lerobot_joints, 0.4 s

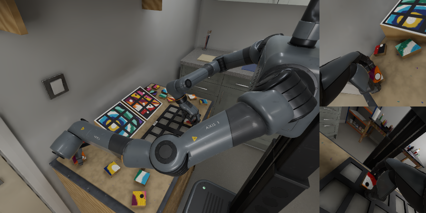R joints 46 38 -67 110 92 -98 -103, 350 -62 42, 1 -1 -100, -100 -1 -1, 45, tips 17 15 123, 26 77 124, 6 77 125, -14 42 56. L joints 40 46 -31 52 76 -48 -31, 694 416 33, 1 0 -100, -92 40 -1, 48, tips 17 -15 124, 27 -80 125, 6 -80 124, -13 -40 65. Torso joints 783. Base. Camera 186 631 645, 37 -71 -60, -88 -48 3
{"right_j1.pos": 45.8, "right_j2.pos": 38.3, "right_j3.pos": -67.0, "right_j4.pos": 109.5, "right_j5.pos": 91.7, "right_j6.pos": -98.5, "right_j7.pos": -103.3, "right_grip.pos": 47, "right_thumb_x.pos": 17.0, "right_thumb_y.pos": 15.3, "right_thumb_z.pos": 123.3, "right_index_x.pos": 26.3, "right_index_y.pos": 77.1, "right_index_z.pos": 124.4, "right_middle_x.pos": 5.6, "right_middle_y.pos": 76.8, "right_middle_z.pos": 124.6, "right_ring_x.pos": -13.5, "right_ring_y.pos": 42.4, "right_ring_z.pos": 56.5, "left_j1.pos": 39.8, "left_j2.pos": 45.7, "left_j3.pos": -30.9, "left_j4.pos": 51.7, "left_j5.pos": 76.2, "left_j6.pos": -47.8, "left_j7.pos": -30.9, "left_grip.pos": 50, "left_thumb_x.pos": 17.1, "left_thumb_y.pos": -15.2, "left_thumb_z.pos": 123.8, "left_index_x.pos": 26.6, "left_index_y.pos": -79.9, "left_index_z.pos": 125.0, "left_middle_x.pos": 5.6, "left_middle_y.pos": -79.6, "left_middle_z.pos": 124.4, "left_ring_x.pos": -13.1, "left_ring_y.pos": -40.1, "left_ring_z.pos": 65.4, "t1.pos": 782.8, "forward.pos": 0.0, "left.pos": 0.0, "turn_left.pos": 0.0}

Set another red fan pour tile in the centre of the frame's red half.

{"right_j1.pos": 45.8, "right_j2.pos": 38.3, "right_j3.pos": -67.1, "right_j4.pos": 109.5, "right_j5.pos": 91.6, "right_j6.pos": -98.5, "right_j7.pos": -103.3, "right_grip.pos": 32, "right_thumb_x.pos": 17.0, "right_thumb_y.pos": 25.3, "right_thumb_z.pos": 122.3, "right_index_x.pos": 26.3, "right_index_y.pos": 72.1, "right_index_z.pos": 124.4, "right_middle_x.pos": 5.6, "right_middle_y.pos": 71.8, "right_middle_z.pos": 123.5, "right_ring_x.pos": -13.3, "right_ring_y.pos": 41.9, "right_ring_z.pos": 56.8, "left_j1.pos": 39.8, "left_j2.pos": 45.7, "left_j3.pos": -31.0, "left_j4.pos": 51.7, "left_j5.pos": 76.2, "left_j6.pos": -47.9, "left_j7.pos": -30.9, "left_grip.pos": 32, "left_thumb_x.pos": 17.8, "left_thumb_y.pos": -29.5, "left_thumb_z.pos": 121.4, "left_index_x.pos": 25.5, "left_index_y.pos": -72.1, "left_index_z.pos": 123.5, "left_middle_x.pos": 5.6, "left_middle_y.pos": -72.2, "left_middle_z.pos": 123.1, "left_ring_x.pos": -13.1, "left_ring_y.pos": -40.1, "left_ring_z.pos": 63.1, "t1.pos": 782.7, "forward.pos": 0.1, "left.pos": 0.0, "turn_left.pos": 0.0}
